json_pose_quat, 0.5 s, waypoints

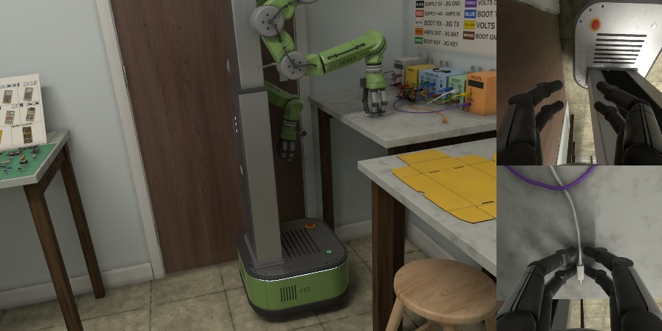R 322 -201 865, 0 0 -100, 0 -100 0, 8, tips 19 -11 147, 18 13 147, -18 15 146, -18 -13 147. L 55 192 600, -25 0 -97, 0 -100 0, 50, tips 18 33 146, 18 -33 146, -18 -33 146, -18 33 146. Base. Camera -407 -1714 1305, 14 93 -35, 98 -19 -10
{"right": {"position": [0.322, -0.201, 0.865], "rotation": [0.001, -1.000, -0.001, -0.001], "gripper": 0.008, "thumb": [0.019, -0.011, 0.147], "index": [0.018, 0.013, 0.147], "middle": [-0.018, 0.015, 0.146], "ring": [-0.018, -0.013, 0.147]}, "left": {"position": [0.055, 0.192, 0.600], "rotation": [0.000, 0.992, 0.000, -0.124], "gripper": 0.050, "thumb": [0.018, 0.033, 0.146], "index": [0.018, -0.033, 0.146], "middle": [-0.018, -0.033, 0.146], "ring": [-0.018, 0.033, 0.146]}, "base": [0.000, 0.000, 0.000]}

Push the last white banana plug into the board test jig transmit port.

{"right": {"position": [0.321, -0.202, 0.862], "rotation": [0.001, -1.000, -0.001, 0.000], "gripper": 0.000, "thumb": [0.019, 0.000, 0.146], "index": [0.018, 0.003, 0.146], "middle": [-0.018, 0.014, 0.146], "ring": [-0.018, -0.011, 0.147]}, "left": {"rotation": [0.000, 0.992, 0.000, -0.125], "index": [0.018, -0.033, 0.147], "middle": [-0.018, -0.033, 0.147], "ring": [-0.018, 0.033, 0.147]}}
